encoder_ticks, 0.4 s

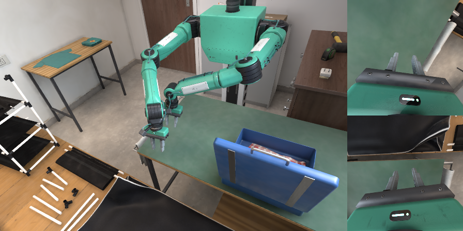R joints 83 12 -100 51 -94 66 -146, 801 -89 809, 21 5 -98, 14 -99 -2, 39. L joints 89 -1 -109 74 86 -65 89, 622 -121 809, 15 -7 -99, 20 -97 10, 38. Torso joints 588. Base. Camera 1303 418 1610, -61 -46 -65, -52 85 -11
2995,2183,913,2629,974,2799,384,39,3062,2039,803,2889,3030,1311,3065,38,588,0,0,2048

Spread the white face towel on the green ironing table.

2995,2186,913,2633,974,2799,384,39,3062,2037,803,2887,3031,1310,3066,38,588,-1,-4,2023
